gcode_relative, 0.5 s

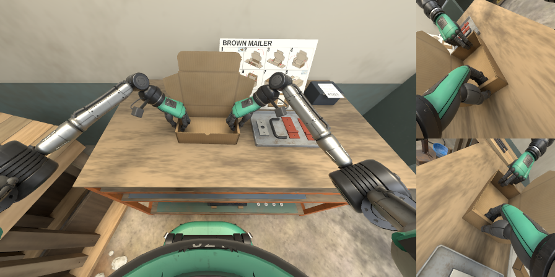R 525 -132 48, 4 -5 -100, 0 100 -6, 6, tips 16 50 124, 24 71 125, 6 70 125, -11 43 55, -22 42 51. L 523 126 49, 4 6 -100, 0 100 6, 6, tips 15 -42 124, 23 -62 125, 6 -63 125, -10 -43 56, -22 -41 51. Base. Head 0 46. Camera 138 0 494, 59 0 -81, 0 -100 0

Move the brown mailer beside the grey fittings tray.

T1 G91 G1 X0.1 Y0.2 Z22.3 A0.0 B0.0 C0.0 S6.9
T1 M100 (thumb) -0.1 -9.3 3.0
T1 M100 (index) 1.1 6.7 1.1
T1 M100 (middle) 0.3 6.3 1.4
T2 G91 G1 X-0.1 Y-0.3 Z-1.6 A0.0 B0.0 C0.0 S7.0
T2 M100 (thumb) -0.7 8.0 2.3
T2 M100 (index) 1.0 -6.5 1.9
T2 M100 (middle) 0.4 -6.7 2.6
